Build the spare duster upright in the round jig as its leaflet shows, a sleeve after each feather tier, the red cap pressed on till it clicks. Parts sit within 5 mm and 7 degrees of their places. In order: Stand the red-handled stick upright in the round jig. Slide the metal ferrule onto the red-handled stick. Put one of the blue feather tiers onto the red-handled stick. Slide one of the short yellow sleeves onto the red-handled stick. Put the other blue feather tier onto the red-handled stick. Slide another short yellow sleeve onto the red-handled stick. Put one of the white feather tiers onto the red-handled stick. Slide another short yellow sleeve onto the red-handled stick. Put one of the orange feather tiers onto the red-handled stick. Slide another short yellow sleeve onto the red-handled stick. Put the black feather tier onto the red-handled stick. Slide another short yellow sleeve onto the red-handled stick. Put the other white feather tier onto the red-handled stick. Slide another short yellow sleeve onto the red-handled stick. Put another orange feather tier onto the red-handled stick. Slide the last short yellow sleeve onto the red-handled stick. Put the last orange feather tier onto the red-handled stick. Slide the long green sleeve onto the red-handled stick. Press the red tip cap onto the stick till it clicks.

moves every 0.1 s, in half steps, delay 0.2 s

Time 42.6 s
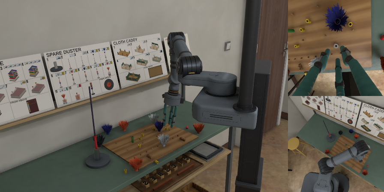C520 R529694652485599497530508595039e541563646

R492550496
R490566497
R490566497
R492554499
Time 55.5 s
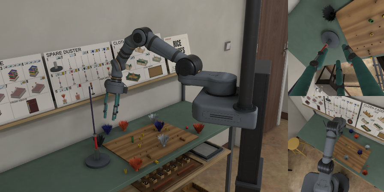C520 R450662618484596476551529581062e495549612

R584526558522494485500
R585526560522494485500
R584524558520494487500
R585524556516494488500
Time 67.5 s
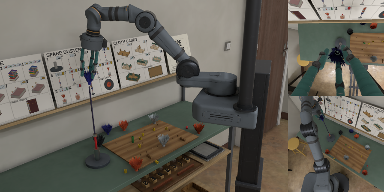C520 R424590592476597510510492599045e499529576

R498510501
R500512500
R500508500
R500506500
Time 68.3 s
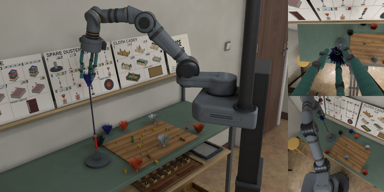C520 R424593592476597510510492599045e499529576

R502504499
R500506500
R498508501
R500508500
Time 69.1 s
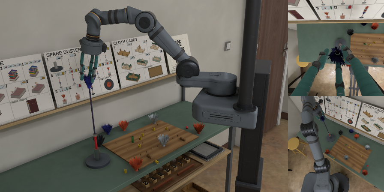C520 R424595592476597510510492599045e499529576

R500502500
hold
hold
R502504499503500500500
R502510499
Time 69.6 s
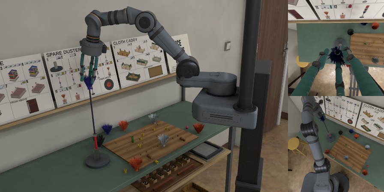C520 R424596592476597510510492599045e499529576

R500522497501502502500
R500532497498504501511
R502540499487508500500
R501546502476514499500
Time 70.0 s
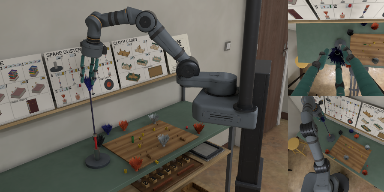C520 R424600592475596511511491599045e500528576

R502550506469518496500
R502550506468518495500
R500548503466518496500
R500546503468518498500
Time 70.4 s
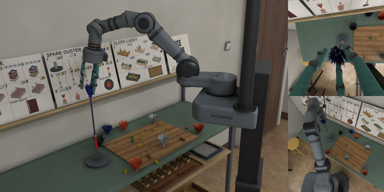C520 R424610592478598497522508597056e497532583

R501548502468516498500
R502548503469516496500
R501548504469516496500e490538551
R500552503472516497500e490540549
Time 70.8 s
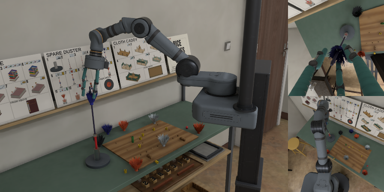C520 R424620592480595476534530589056e493539593

R500560503480510498500
R500566500490506500500
R499572498
R500576500
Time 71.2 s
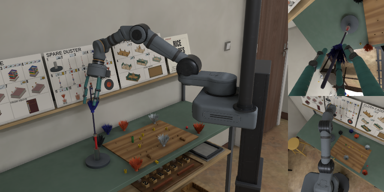C520 R424633593479590462543543579056e491547601

R500576500500500500500
R501574502
R500566500
R500552500
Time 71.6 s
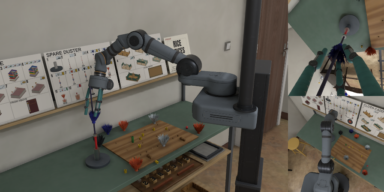C520 R424649593479590461544544578056e487556602

R500536500
R500520500501500502525
R500510500
hold
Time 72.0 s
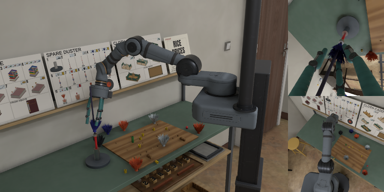C520 R424659593479590461544544578056e485561603

hold
hold
hold
hold
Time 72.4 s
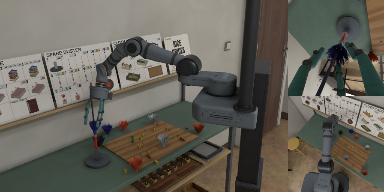C520 R424660593479590462544544578081e485561603

hold
R502490503
R505480509
R509468518
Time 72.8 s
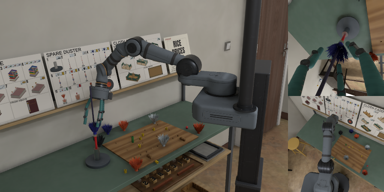C520 R424660593479590462544544578081e485560603

R515458526
R519460534503500500500
R523472535504500502500
R528490532510498503500
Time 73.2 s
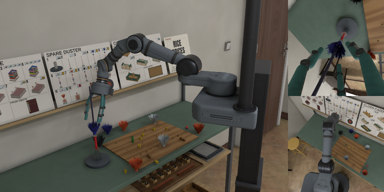C520 R426652597478590462544544579081e489554605

R535508531514498502460
R541526526518496501460
R547538524522494503460
R553544525522494503460
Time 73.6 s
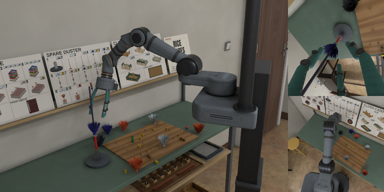C520 R433652605477592469542538582079e493548606

R559548527524494501464
R563550532523494500500
R566550535519494498500
R571552536515494496500
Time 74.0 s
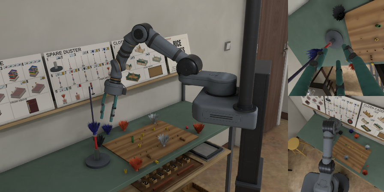C520 R445661610475596484538524589045e495544606

R576556535511494494500e511520537
R579560532508496491500e515530542
R582560530504496489500
R580560524503496490500
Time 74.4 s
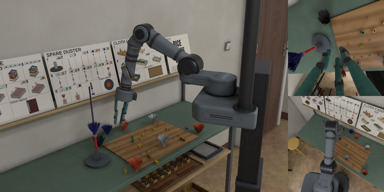C520 R460673618479598493534514593032e497548613

R573556519502498493500
R566550512502498496500
R553542509502498499500
R542534505
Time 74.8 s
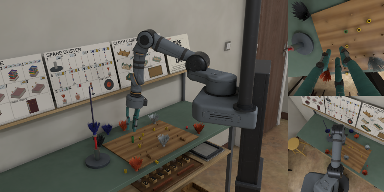C520 R477686623485599495533509594032e504558620

R531524504501500502500
R518516501
R511510501501500502500
hold
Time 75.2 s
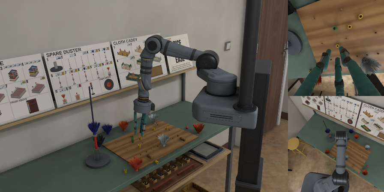C520 R485693624485599497533508594032e512564621

hold
hold
hold
R497514500
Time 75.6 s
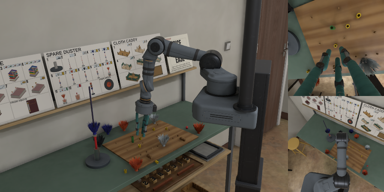C520 R486693624485599497533508594032e513564621

R494530499
R489552499
R486568498
R489566499
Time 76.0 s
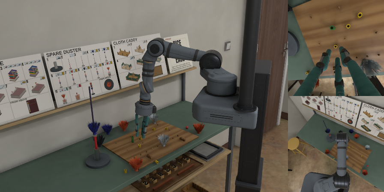C520 R485698624485599497533508594032e511571621

R490554500
R493536501
R497520500
hold
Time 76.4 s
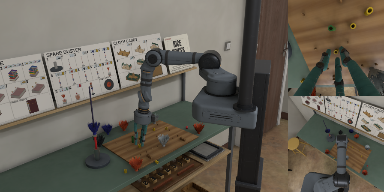C520 R483711624485599497532508594032e509583621

hold
R500500500
R500502500500500500481
hold
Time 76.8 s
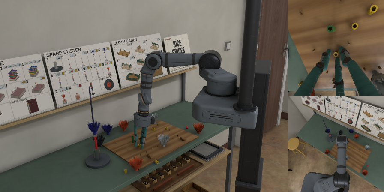C520 R482713624485599497533508594032e510584621

R500500500
hold
hold
hold
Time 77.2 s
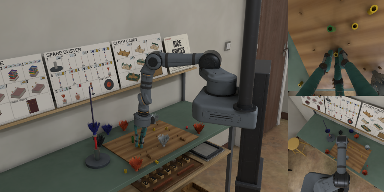C520 R482713624485599497533508594015e510584621

hold
hold
R500492500
R503482500
R506460501
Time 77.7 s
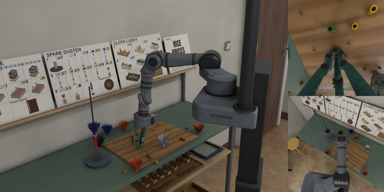C520 R482712624485599497533508594014e510583621

R507440502
R500422497498498504500
R490416490495498507500
R474418483493496511500
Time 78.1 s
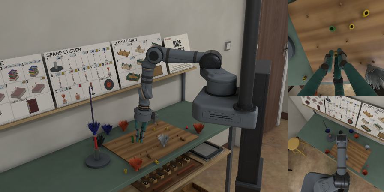C520 R483700624483599497532509594014e512571621

R456422476493496513500
R441428467490494516500
R434430458486492521500
R433428454485492522500
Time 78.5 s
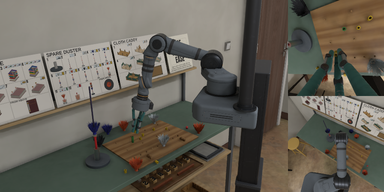C520 R475683619474596491528517595014e516558619

R439424451485492520500
R445422449485490517500e513464487
R450422446484488515500
R457420445486486514500
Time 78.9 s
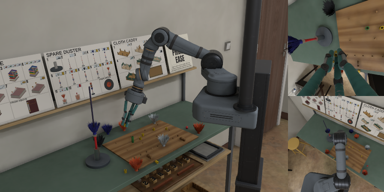C520 R461667609461590479518530594014e519550616

R464416444486486511500
R470414445488486507500
R472412445490486503500
R475412446492484499500
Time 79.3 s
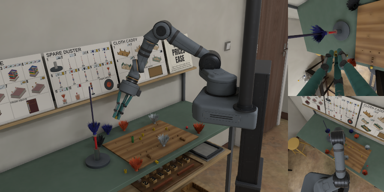C520 R453648597457584466506540591014e520541612

R479410450493484495500
R482406461499486488500
R482406474506490482500
R478408495514498476500
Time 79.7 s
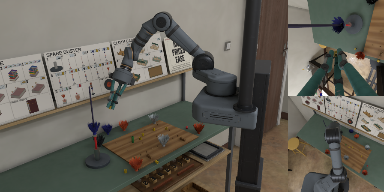C520 R449628586464583459498544590014e520530606

R474410515522506473500
R472416535530516474500
R467424546533524477500
R462434542529528482500
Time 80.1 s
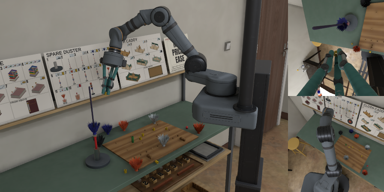C520 R444609588479594473508529595014e516525597

R458448533526526487500
R450464517521520491500
R447478501513514494500
R451492490508508497500
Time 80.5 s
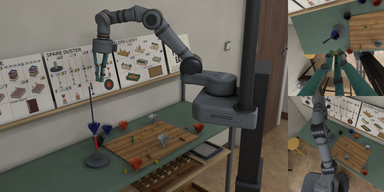C520 R436596595486599494527510596014e504529589

R458500485504504499500
R469504486
R480504490
hold
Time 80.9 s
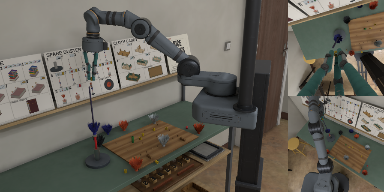C520 R427595592487599498531506595014e492538584

hold
R498498501
hold
hold
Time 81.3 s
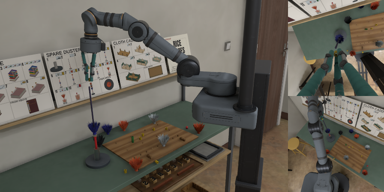C520 R426596592487599498531506595014e491540584

R500502500
R498506501502500499500
R496508501503500500500
R494510499503500500500
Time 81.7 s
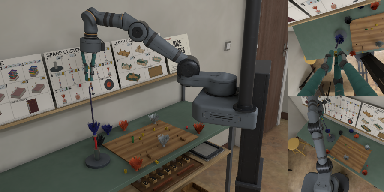C520 R426596592487599498531506595014e491540583

R496510501504500499500
R496510501
R496510501503500500500
R496510501504500502500
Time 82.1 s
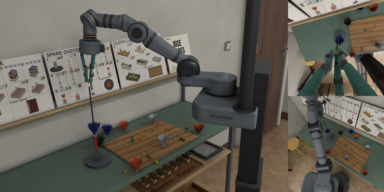C520 R425598592488599501531503595014e490541583

R498508501504502502500
R500510500
R500512500502500499500
R497510500
